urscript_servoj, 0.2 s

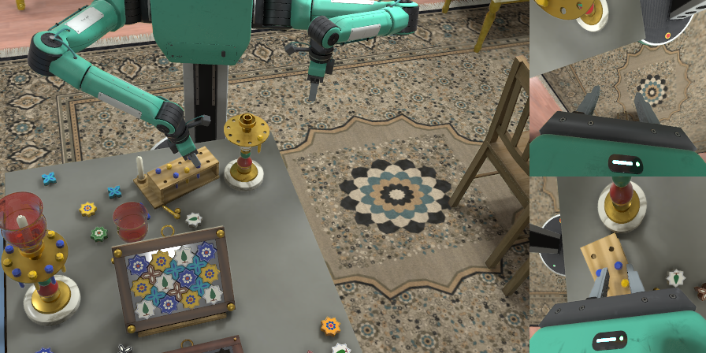R joints 101 25 -113 104 -70 54 -44, 514 -2 917, -13 32 -94, 92 40 1, 33. L joints 127 78 -103 131 -69 102 -48, 385 358 1108, 1 0 -100, -98 21 -1, 65. Torso joints 608. Base. Camera 1793 105 2298, -66 6 -75, 1 100 7
servoj([1.7658, 0.4423, -1.9692, 1.8197, -1.2134, 0.9469, -0.7753]) # right
rq_move(179) # right
servoj([2.2178, 1.3604, -1.7981, 2.2810, -1.2088, 1.7855, -0.8383]) # left
rq_move(104) # left
set_torso([0.608])
set_base([0.000, 0.000, 0.0000])

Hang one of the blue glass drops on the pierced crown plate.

servoj([1.7505, 0.4213, -1.9760, 1.8125, -1.2297, 0.9311, -0.7595]) # right
servoj([2.2176, 1.3606, -1.7982, 2.2804, -1.2091, 1.7855, -0.8393]) # left
